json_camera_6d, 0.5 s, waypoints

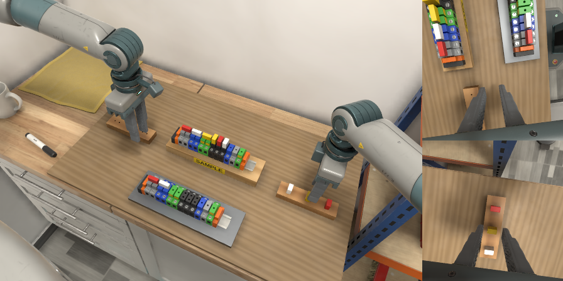R 268 127 773, -3 64 77, -43 69 -59, 39. L -196 -22 823, -4 64 76, -43 68 -60, 28. Base. Camera 748, 4 -64 -77
{"right": {"position": [0.268, 0.127, 0.773], "rotation": [0.901, 0.350, -0.255, -0.432, 0.685, -0.586], "gripper": 0.039}, "left": {"position": [-0.196, -0.022, 0.823], "rotation": [0.904, 0.351, -0.245, -0.426, 0.681, -0.596], "gripper": 0.028}, "base": [0.000, 0.000, 0.000]}

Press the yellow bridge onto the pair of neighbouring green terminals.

{"right": {"position": [0.268, 0.127, 0.772], "rotation": [0.901, 0.350, -0.255, -0.432, 0.685, -0.586], "gripper": 0.039}, "left": {"position": [-0.254, -0.073, 0.913], "rotation": [0.904, 0.354, -0.241, -0.426, 0.685, -0.591], "gripper": 0.028}, "base": [0.000, 0.000, 0.000]}
